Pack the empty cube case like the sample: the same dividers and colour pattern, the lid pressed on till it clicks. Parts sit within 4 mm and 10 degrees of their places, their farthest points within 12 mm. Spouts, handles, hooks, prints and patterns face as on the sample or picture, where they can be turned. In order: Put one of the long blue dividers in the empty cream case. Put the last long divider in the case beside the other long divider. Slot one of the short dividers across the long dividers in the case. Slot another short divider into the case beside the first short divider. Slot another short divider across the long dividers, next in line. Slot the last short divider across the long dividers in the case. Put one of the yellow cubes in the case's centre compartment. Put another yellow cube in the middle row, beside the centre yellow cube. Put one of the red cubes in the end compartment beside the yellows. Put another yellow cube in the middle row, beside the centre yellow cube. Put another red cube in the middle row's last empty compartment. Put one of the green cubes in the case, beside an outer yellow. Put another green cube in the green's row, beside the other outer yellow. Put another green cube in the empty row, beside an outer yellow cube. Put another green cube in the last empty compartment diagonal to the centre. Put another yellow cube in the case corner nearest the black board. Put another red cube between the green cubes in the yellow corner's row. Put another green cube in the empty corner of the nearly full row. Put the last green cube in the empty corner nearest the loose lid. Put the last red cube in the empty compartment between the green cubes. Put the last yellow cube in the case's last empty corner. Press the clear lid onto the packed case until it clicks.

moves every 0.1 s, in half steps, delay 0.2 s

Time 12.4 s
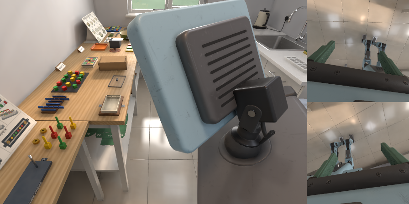C537 R519588398499600499520501598110e580553441 L478593246499600500521500598110e529545188

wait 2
B499499501
B499497503
B499495504
B498494505
B497493506
B497492507
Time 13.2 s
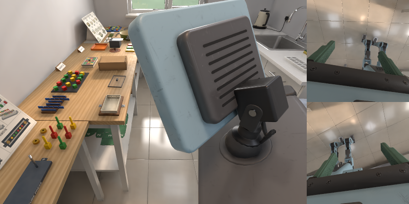C537 R519588398499600500520501598110e579553442 L479593246499600500520500598110e531545189

B496490508
B496489509
B496488510
B495486512
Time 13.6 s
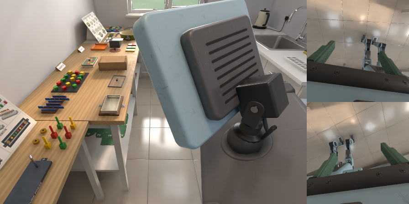C537 R519588400499600500518501598110e579553445 L483593247499600500518500598110e535545191

B494485513
B494484514
B494482515
B493481516
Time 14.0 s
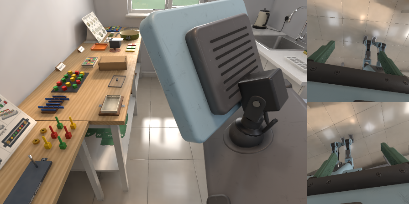C537 R519588403500600499514501599110e577553450 L488593249499600500514500599110e543545195

B493480517
B492479518
B492477519
B492476520
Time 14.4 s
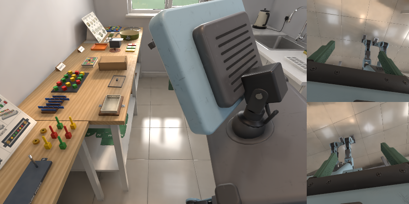C537 R519588408500600499509501600110e575553458 L495593253499600500510500600110e553545201

B491475522
B490474522
B490473523
B490472524
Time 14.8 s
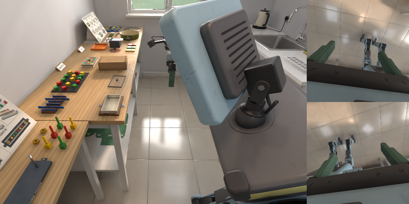C537 R519588414500600499503501600110e571553467 L504593257499600500503500600110e565545209

B490471525
B490470526
B489468526
B489467527
